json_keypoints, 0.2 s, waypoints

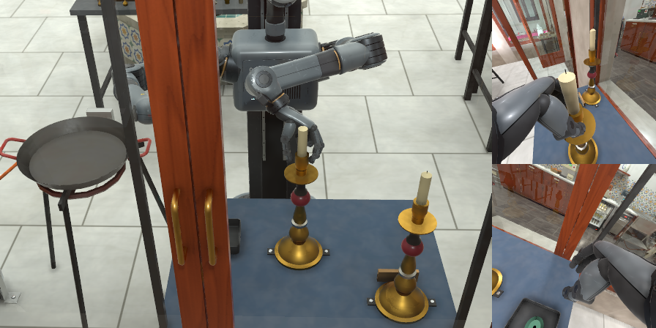R 654 -229 265, 3 25 -97, 100 -9 1, 40, tips 17 18 124, 26 75 125, 6 75 125, -13 41 67. L 631 51 351, 48 -2 -88, -3 -100 1, 40, tips 17 -19 124, 26 -75 124, 6 -75 124, -13 -40 66. Base. Camera 1890 -46 1314, -79 -3 -61, -1 100 -3
{"right": {"points": [649.8, -259.3, 380.6, 623.8, -225.9, 264.3, 684.0, -231.4, 264.9], "thumb": [16.5, 18.1, 123.8], "index": [26.1, 75.0, 125.0], "middle": [5.6, 75.0, 125.1], "ring": [-13.1, 40.5, 66.6]}, "left": {"points": [573.5, 53.9, 456.9, 629.6, 21.5, 351.6, 631.6, 81.4, 351.2], "thumb": [16.9, -18.6, 123.5], "index": [26.1, -74.8, 124.5], "middle": [5.6, -75.1, 124.0], "ring": [-13.1, -40.2, 66.4]}, "base": [0.0, 0.0, 0.000]}

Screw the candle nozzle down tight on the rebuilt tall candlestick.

{"right": {"points": [649.6, -258.7, 380.9, 623.6, -225.1, 264.7, 683.8, -230.7, 265.3], "thumb": [16.8, 17.5, 123.8], "index": [26.1, 75.5, 124.9], "middle": [5.6, 75.5, 125.0], "ring": [-13.4, 40.7, 66.0]}, "left": {"points": [573.0, 52.4, 457.5, 629.6, 22.1, 351.8, 629.6, 82.4, 351.7], "thumb": [16.7, -18.3, 123.5], "index": [25.6, -74.9, 124.4], "middle": [5.6, -74.5, 123.9], "ring": [-13.3, -40.3, 65.9]}}
